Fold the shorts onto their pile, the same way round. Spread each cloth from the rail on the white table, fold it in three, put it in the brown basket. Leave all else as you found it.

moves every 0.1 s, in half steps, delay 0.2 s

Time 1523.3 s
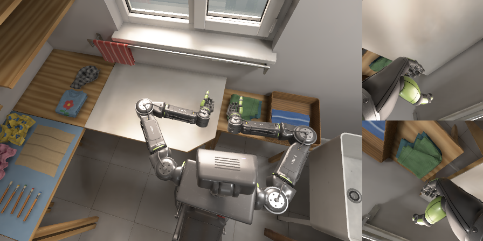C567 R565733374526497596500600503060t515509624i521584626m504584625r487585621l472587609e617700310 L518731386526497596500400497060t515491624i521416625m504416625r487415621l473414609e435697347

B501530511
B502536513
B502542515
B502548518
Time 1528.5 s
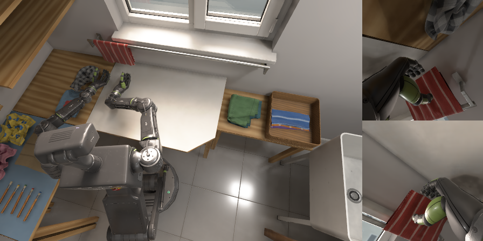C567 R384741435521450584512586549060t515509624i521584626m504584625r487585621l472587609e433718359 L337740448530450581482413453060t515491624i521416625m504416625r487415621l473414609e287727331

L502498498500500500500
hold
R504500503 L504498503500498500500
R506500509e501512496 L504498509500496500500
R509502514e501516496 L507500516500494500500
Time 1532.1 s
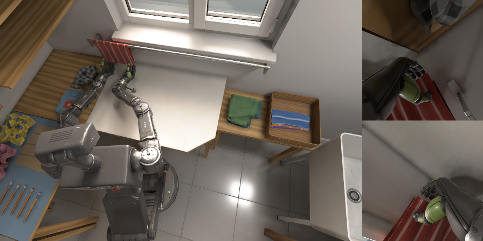C567 R391743457520450584512587548049t515515624i521580626m504578625r487579621l472580609e426723356 L342741470517450585490413451048t515485624i521422625m504422625r488421621l473420609e313728346

Rt500504500i500494500m500495500r500495500l500495500 Lt500496500i500505500m500505500r500505500l500505500
Rt500504500i500494500m500495500r500495500l500495500 Lt500496500i500505500m500505500r500505500l500505500
Rt500504500i500494500m500495500r500495500l500495500 Lt500496500i500505500m500505500r500505500l500505500
Rt500504500i500494500m500495500r500495500l500495500 Lt500496500i500505500m500505500r500505500l500505500
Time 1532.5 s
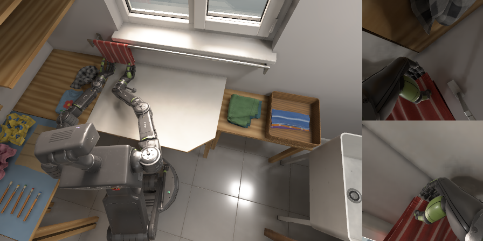C567 R391743457520450584512587548037t515520624i521573626m504572625r487572621l472573609e426723356 L342741470517450585490413451037t515480624i521428625m504428625r488428621l473427609e313728346

Rt500504500i500494500m500495500r500495500l500495500 Lt500496500i500505500m500505500r500505500l500505500
Rt500504500i500494500m500495500r500495500l500495500 Lt500495500i500505500m500505500r500505500l500505500
Rt500504500i500494500m500495500r500495500l500495500 Lt500495500i500505500m500505500r500505500l500505500
Rt500504500i500494500m500495500r500495500l500495500 Lt500495500i500505500m500505500r500505500l500505500
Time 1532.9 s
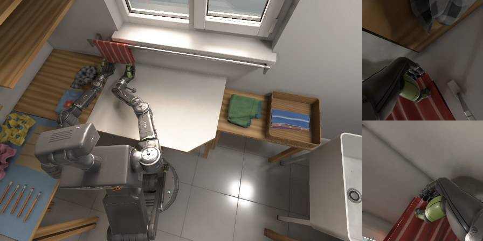C567 R391743457520450584512587548026t515524624i521565626m504566625r487566621l472566609e426723356 L342741470517450585490413451026t515476624i521434625m504435625r488434621l473433609e313728346

Rt500505500i500494500m500495500r500495500l500495500 Lt500495500i500505500m500505500r500505500l500505500
Rt500505500i500494500m500495500r500495500l500495500 Lt500495500i500505500m500505500r500505500l500505500
Rt500505500i500493500m500495500r500495500l501495500 Lt499495500i500506500m500505500r500505500l500505500
Rt500505500i500493499m500494500r500495500l501495500 Lt499495500i500506500m500505500r500505500l500505500
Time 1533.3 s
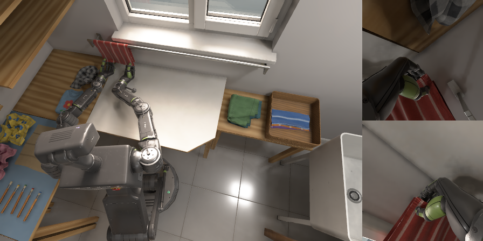C567 R391743457520450584512587548013t515530624i521557626m504559626r487559621l472559609e426723356 L342741470517450585490413451013t516469624i521441626m504441625r488441621l473440609e313728346

Rt500505500i500492498m500494500r500495500l500495500 Lt500495500i500506500m500505500r500505500l500505500
Rt500505500m500494499r500495500l500495500 Lt500495500i500506499m500505500r500505500l500505500
Rt500505500m500494499r500495500l500495500 Lt500495500i500506499m500505500r500505500l500505500
Rt500506500r500495500 Lt500494500m500505500r500505500l500504500
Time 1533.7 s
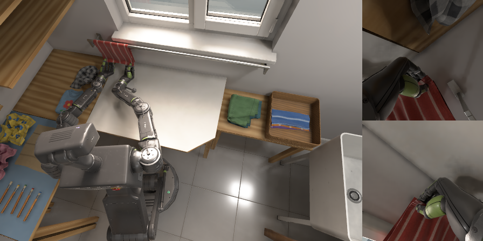C567 R391743457520450584512587548000t515535625i521549625m504552626r487553622l472553609e426723356 L342741470517450585490413451001t515463625i521448626m504448626r487447622l473446609e313728346

Rt500507499i500497499r500496500 Lt500493500r500504500
Rt500508499 Lt500494499m500501499
Rt500512496i499494498m500497499 Lt502486495i499507497m500504497
Rt501519493i499490496m500495498 Lt503478491i498512495m501507496
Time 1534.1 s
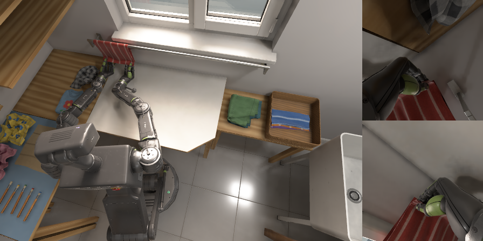C567 R391743457520450584512587548000t516537626i521550626m504548625r487548622l472549609e426723356 L342741470517450585490413451000t514462626i521450626m504451627r487453622l472451609e313728346

Rt502525489i498486494m501493496 Lt503473489i498514494m501508496
hold
Ri499486494m501494497
L503496496
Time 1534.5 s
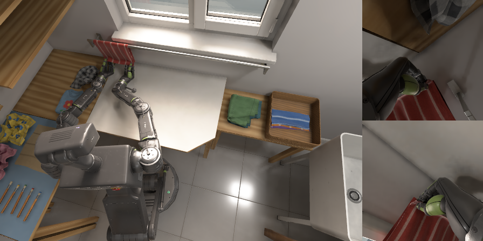C567 R391743457520450584512587548000t515539625i521551626m504547625r487547622l472549609e426723356 L342741470517450585490413451000t514462625i520452625m504453625r487453622l473451609e313728346

hold
hold
hold
hold
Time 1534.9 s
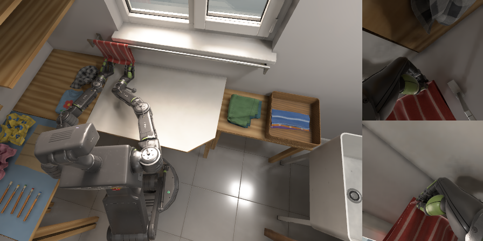C567 R391743457520450584512587548000t517540625i525549625m504547625r487547622l472549609e426723356 L342741470517450585490413451000t513461625i520452625m504453625r487453622l473451609e313728346

hold
hold
hold
hold
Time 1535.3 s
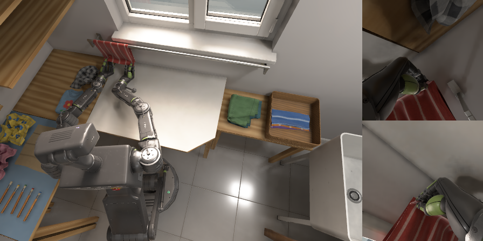C567 R391743457520450584512587548000t517540625i525549625m504547625r487547622l472549609e426723356 L342741470517450585490413451000t513461625i520452625m504453625r487453622l473451609e313728346

hold
hold
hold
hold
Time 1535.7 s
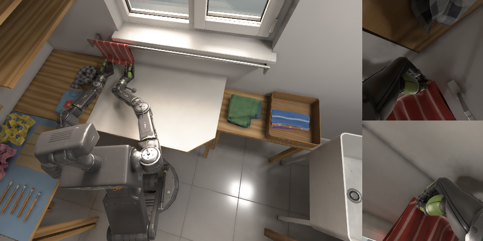C567 R391743457520450584512587548000t517540625i525549625m504547625r487547622l472549609e426723356 L342741470517450585490413451000t512461625i520452625m504453625r487453622l473451609e313729346

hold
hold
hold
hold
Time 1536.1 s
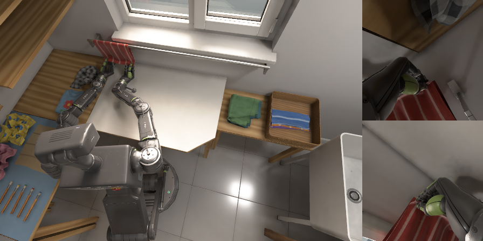C567 R391743457520450584512587548000t517540625i525549625m504547625r487547622l472549609e426723356 L342741470517450585490413451000t513461625i520452625m504453625r487453622l473451609e313729346

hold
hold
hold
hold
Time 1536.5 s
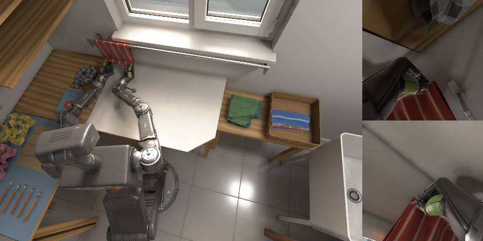C567 R391743457520450584512587548000t517540625i525549625m504547625r487547622l472549609e426723356 L342741470517450585490413451000t512461625i520453625m504453625r487453622l473451609e313729346

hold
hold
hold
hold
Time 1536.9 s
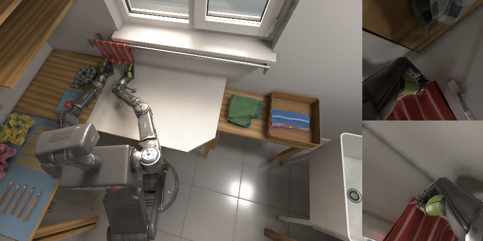C567 R391743457520450584512587548000t517540625i525549625m504547625r487547622l472549609e426723356 L342741470517450585490413451000t512461625i520453625m504453625r487453622l473451609e313729346

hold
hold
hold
R500494490 L500492490
R498490481 L499488484498502500500
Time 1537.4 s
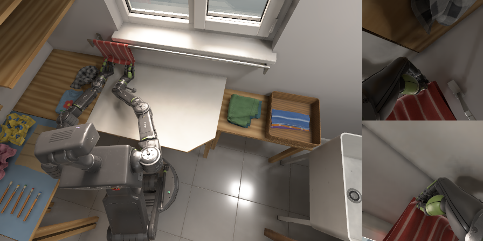C567 R391743457520450584512587548000t517540625i525549625m504547625r487547622l472549609e426723356 L342741470517450585490413451000t512461625i520453624m504453625r487453622l473451609e313729346

R495486473498500502500 L495484476496502501500
R494482468496500501500 L494482470496502501500
R493478464496500501500 L493478466496504501500
R494476462498500502500 L493476464496504501500
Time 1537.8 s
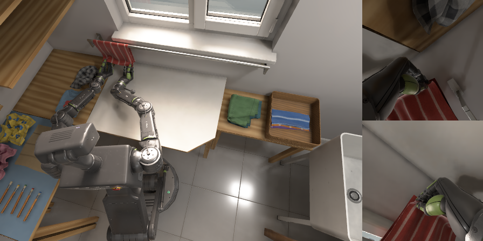C567 R390741453521452585512587547000t517540625i525549625m504546625r487547622l472549609e430723357 L341739467518452586490413453000t512461625i520453624m504453625r487453622l473451609e307725345

R493474464498500502500 L495474464496502501500
R495472466496500501500 L497472467496502501500
R497470467496500501500 L496470469496502501500
R499468467496500501500 L496468469496502501500
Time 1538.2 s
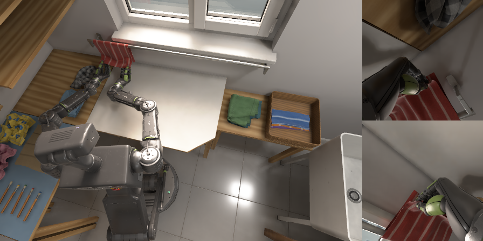C567 R388735444520455587511589544000t517540625i525549625m504546625r487547622l472549609e436721359 L340734458520455587489411456000t512461625i520453624m504453625r487453622l473451609e295715341

R497466467496500501500 L496466469496500501500
R496466469495502503500 L496466469496500501500
R496464471 L498462471495500503500
R497462473496500501500 L497460473495500503500
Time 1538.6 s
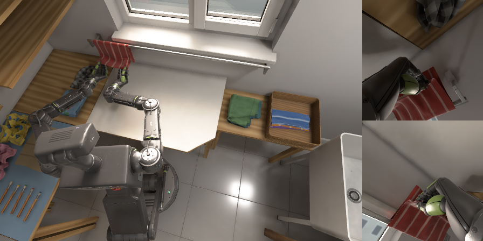C567 R387729437521459589510591540000t517540625i525549625m504546625r487547622l472549609e439719360 L339727452521458588490409460000t513461625i520453624m504453625r487453622l473451609e289706338

R499464475496500501500 L499464475496500501500
R501464478498500502500 L501466478496500501500
R499472484498500502500e499482504 L499472484
R500480488 L500478488498500500500
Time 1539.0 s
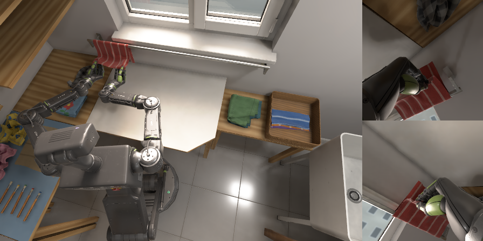C567 R386721432521461590509592538000t517540625i525549625m504546625r487547622l472549609e441715361 L338720447522462590491408463000t513461625i520453624m504453625r487453622l473451609e285697335

R501488494
hold
L502498498
hold
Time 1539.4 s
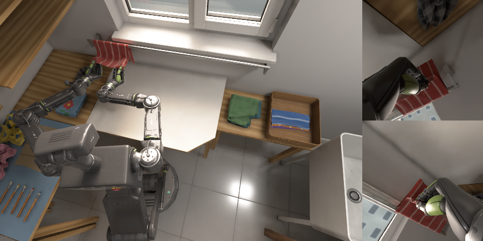C567 R386719431521462590509593537000t517540625i525549625m504546625r487547622l472549609e441713361 L338718445522463590491407464000t513461625i520453624m504453625r487453622l473451609e284694335

hold
hold
R502492492498500500500 L500492492
R500486488 L501486486498498502500
R502480482498498502500 L501478478
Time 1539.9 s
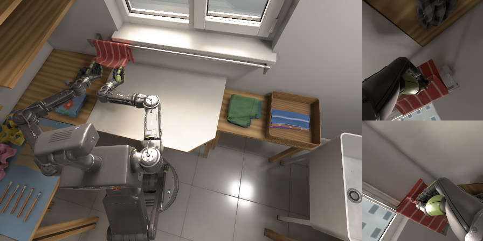C567 R386719430521463590509593536000t517540625i525549625m504546625r487547622l472549609e441713362 L338717445522463590491407464000t513461625i520453624m504453625r487453622l473451609e284694334

R502476478 L502472472498498502500
R503470476496496501500 L501470467496496501500
R501468474496496501500 L501468465496496501500
R504468472496498501500 L503466464496496501500
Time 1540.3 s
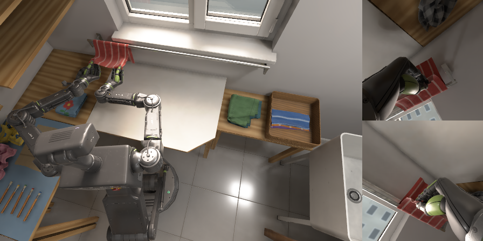C567 R385714426519465592508594534000t517540625i525549625m504546625r487547622l472549609e442711362 L337713439520465592493406466000t513461625i520453624m504453625r487453622l473451609e282689331

R506468473496498501500 L503468464496496501500
R506468473496496501500 L503468464498496502500
R506470473496496501500 L503470464498496502500e493472482
R506472473498496502500 L505470464496494501500
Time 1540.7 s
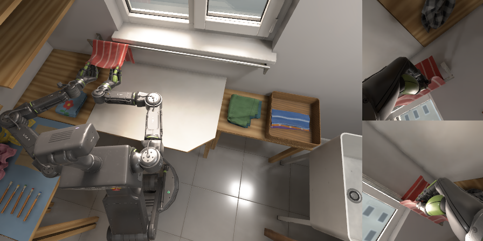C567 R386707421517468593506595531000t517540625i525549625m504546625r487547622l472549609e445708363 L337706432518468593494405469000t512461625i520453624m504453625r487453622l473451609e279683327

R508472471498496502500 L506470462496494499500
R510472471496496501500 L508472463496494499500
R512472472496496501500 L510472461498494502500
R512474472498494500500 L512472462498494502500
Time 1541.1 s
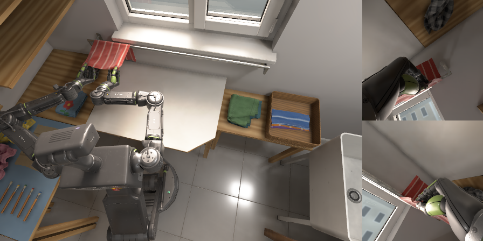C567 R387702415514471595504596528000t517540625i525549625m504546625r487547622l472549609e447706363 L338700424514471595496404471000t512461625i520453624m504453625r487453622l473451609e278677323

R514474470498494502500 L514472462496494499500
R516472471496494501500 L516474462496494499500
R516472471496496501500e516470501 L516474462498494502500
R516472473498496502500e522458501 L516472462498494502500e503488496
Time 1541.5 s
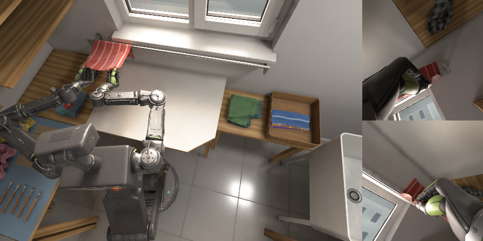C567 R390696409510474596503597526000t517540625i525549625m504546625r487547622l472549609e450703363 L340695415510474596497403474000t512461625i520453624m504453625r487453622l473451609e278673321

R518472473496494499500e525458499 L516472462496494501500e509472496
R518472473496494499500e523458497 L517470465496494501500
R518472473498496502500e524454495 L519470467
R517472475498496502500e522452492 L517470467500496500500
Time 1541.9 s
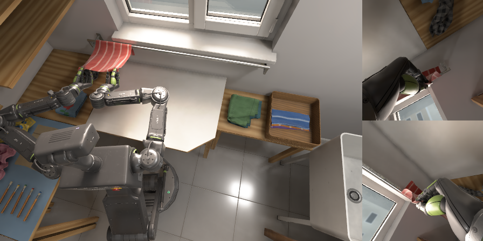C567 R393691403505476597502597523000t517540625i525550625m504546625r487547622l472549609e455694363 L343690408506477597499403477000t512461625i520454624m504453625r487453622l473451609e280668320

R517470475e522456492 L517468467500494500500
R519468475498496500500e525454489 L519470467498494500500
R519470475498496500500e527454487 L521470470498496500500
R521468476498496502500e528452483 L521468468498496500500
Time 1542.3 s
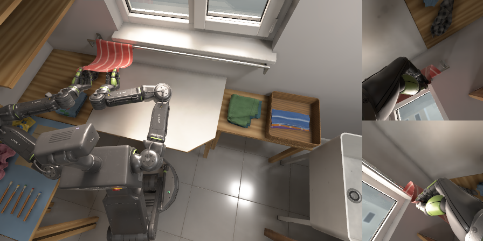C567 R396685398503478597501597522000t517540625i525550625m504546625r487547622l472549609e461684361 L347684401502477597500403477000t512461625i520454624m504453625r487453622l473451609e282663319

R519468475498496502500e528452481 L521466470498494500500
R519470477500496500500e527454479 L518470471
R518472481500496500500e524462481 L517474475500496500500
R515478485e522470484 L514478482
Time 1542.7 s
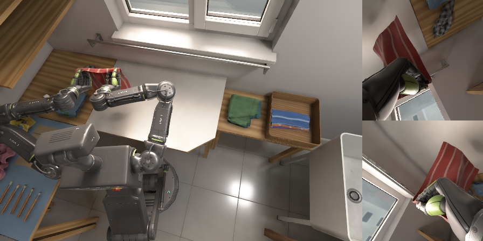C567 R400679393500479598500598521000t517540625i525550625m504546625r487547622l472549609e465676358 L350678395500479598500402479000t512461625i520454624m504453625r487453622l473451609e285658318

R510486490498498502500e515478487 L511484488500498502500
R505492495 L506490493
R503494496
hold
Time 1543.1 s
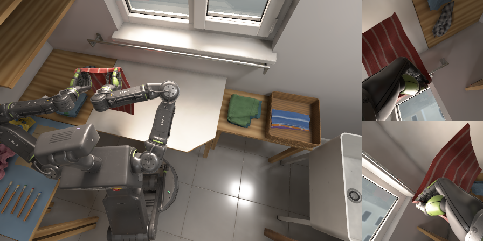C567 R402676391498480598499598520000t517541625i525550625m504546625r487547622l472549609e470669354 L353674391498479598501402479000t512461625i520454624m504453625r487453622l473451609e287654318

hold
hold
hold
hold
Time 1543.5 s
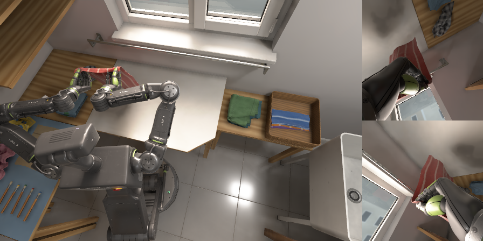C567 R402675391498480598499598520000t517541625i525550626m504546625r487547622l472549609e470668354 L353674391498479598501402479000t512461625i520454624m504453625r487453622l473451609e288654318

L502500498
hold
hold
hold
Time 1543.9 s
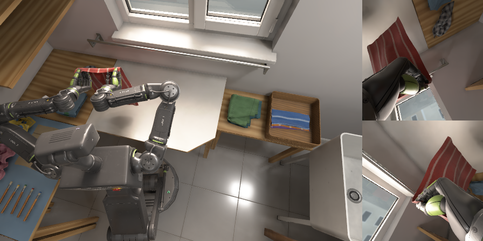C567 R402675391498480598499598520000t517541625i525550626m504546625r487547622l472549609e470668354 L353674391498479598501402479000t512461625i520454624m504453625r487453622l473451609e288654318

hold
hold
B498498498
B491492490
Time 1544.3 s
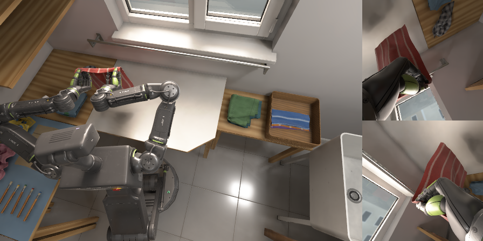C567 R402675391498480598499598520000t517541625i525550626m504546625r487547622l472549609e470668354 L353674391498479598501402479000t512461625i520454624m504453625r487453622l473451609e288654318

B481484479
L510494490500500500500 B471475468
B462468460
B457464455
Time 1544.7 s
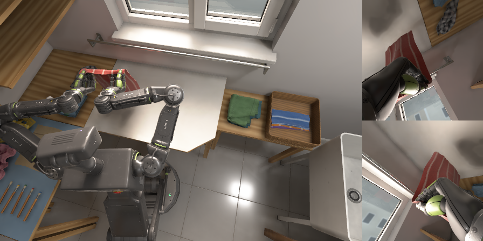C567 R415676384504480598501598520000t517541625i525550625m504546625r487547622l472549609e482668342 L366675387504480598499402480000t512461625i520454624m504453625r487453622l473451609e298653317

L500498498 B454462451
B454462451
B458466455
B464470461
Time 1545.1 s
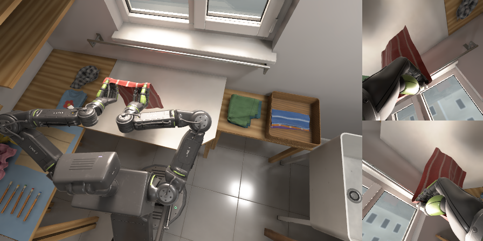C567 R450675359518480596503598520000t517541625i525550625m504546625r487547622l472549609e508668309 L401674369518479596497402480000t512461625i520454624m504452625r487453622l473451609e322654311

B471476469
B482485481
B492493492
hold
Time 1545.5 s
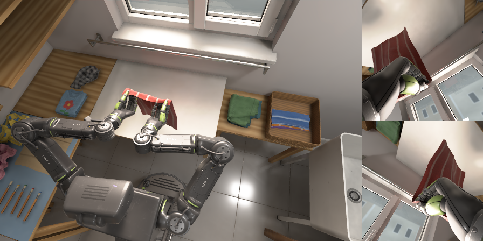C567 R469675341527480594505598520000t517541625i525549625m504546625r487547622l472549609e521668289 L421674356526479594495402480000t512461625i520453624m504452625r487453622l473451609e336654306

hold
hold
hold
hold
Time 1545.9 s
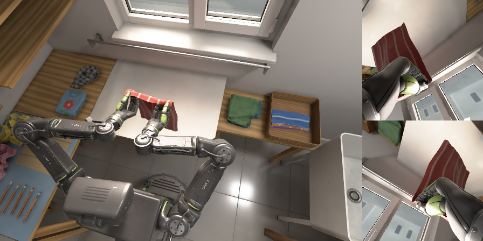C567 R468676341527480594505598519000t517541625i525549625m504546625r487547622l472549609e523668285 L421675357527480594494402481000t512461625i520453624m504453625r487453622l473451609e338654305

hold
hold
hold
hold
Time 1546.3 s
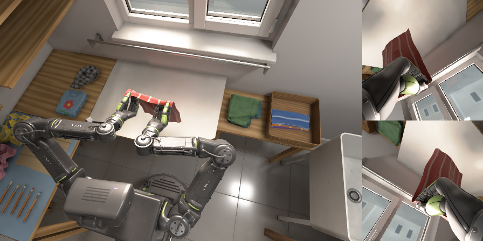C567 R469675340527480594505598520000t517541625i525549625m504546625r487547622l472549609e523668285 L422674356527480594495402480000t512461625i520453624m504453625r487453622l473451609e338654305

hold
hold
hold
hold
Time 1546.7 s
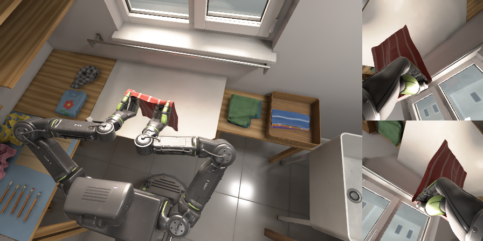C567 R469675341527480594505598519000t517541625i525549625m504546625r487547622l472549609e523668285 L422674356527480594495402480000t512461625i520453624m504453625r487453622l473451609e338654305

hold
hold
hold
hold
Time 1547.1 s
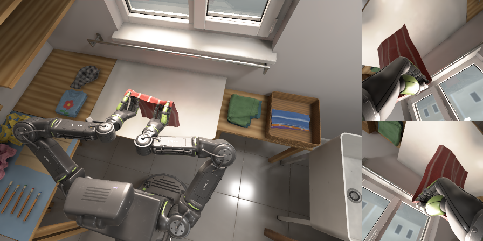C567 R469675341527480594505598520000t517541625i525549625m504546625r487547622l472549609e523668285 L422674356527480594495402480000t512461625i520453624m504453625r487453622l473451609e338654305

hold
hold
R505496506 L505496506
R510494517e507490489 L508494515
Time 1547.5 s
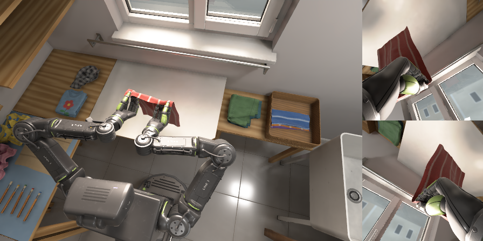C567 R469675341527480594505598520000t517541625i525549625m504546625r487547622l472549609e523668285 L422674356527480594495402480000t512461625i520453624m504453625r487453622l473451609e338654305

R515492529500498500500e512484483 L513492527
R520490536e513492487 L517490534500498500500
R522490542 L520488540
R525490546500498500500 L522490544
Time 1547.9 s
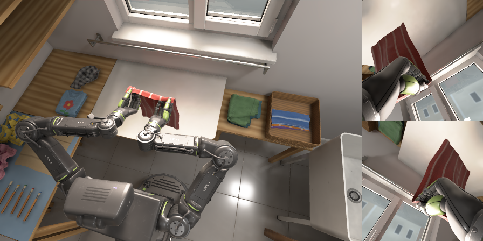C567 R471674346527480594505598520000t517541625i525549625m504546625r487547622l472549609e524667283 L424673361527480594495402481000t512461625i520453624m504453625r487453622l473451609e339654306

R525488548 L523490546500498500500
R523490548500498500500 L521490546
R523492548e505518506 L521492546500498500500
R525492548500496500500e505522508 L521492546
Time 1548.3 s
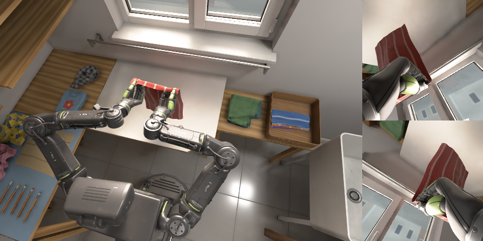C567 R477673358526480595505598519000t517541625i525550625m504546625r487547622l472549609e527669283 L429671373525480595495402481000t512461625i520454624m504453625r487453622l473451609e347654311

R525492548 L523492546
R525494548 L523492546500498500500
R523496548500498498500 L523496548
R523496548 L523496548
